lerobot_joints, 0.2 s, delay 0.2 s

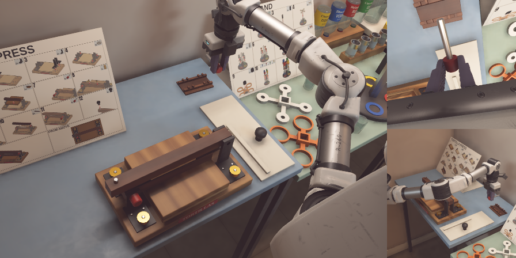R joints 51 106 -95 65 -74 92 14, 844 -198 942, 1 -1 -100, 0 -100 1, 23. Torso joints 563. Base. Camera 145 398 1666, 53 -41 -74, -50 -86 12
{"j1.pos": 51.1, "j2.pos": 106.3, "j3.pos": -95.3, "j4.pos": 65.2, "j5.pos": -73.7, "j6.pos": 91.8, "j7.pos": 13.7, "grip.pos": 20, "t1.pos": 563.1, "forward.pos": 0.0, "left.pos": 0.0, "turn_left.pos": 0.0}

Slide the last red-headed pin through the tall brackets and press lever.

{"j1.pos": 66.4, "j2.pos": 110.5, "j3.pos": -87.4, "j4.pos": 92.9, "j5.pos": -69.7, "j6.pos": 91.5, "j7.pos": 26.5, "grip.pos": 0, "t1.pos": 563.7, "forward.pos": 0.0, "left.pos": 0.0, "turn_left.pos": 0.0}
